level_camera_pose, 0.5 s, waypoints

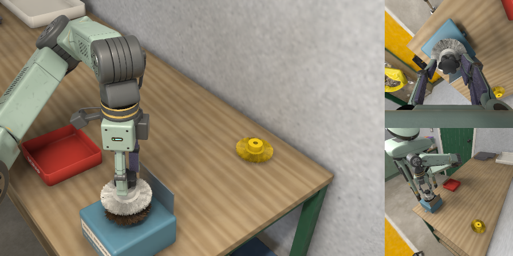R -102 586 619, 0 100 0, 4 0 100, 54. Base. Camera 1610, 3 60 80, 100 -4 0
R474646405500600500504500600054 B500500500

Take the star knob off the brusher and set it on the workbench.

R474646405500600500545500589037 B499500500
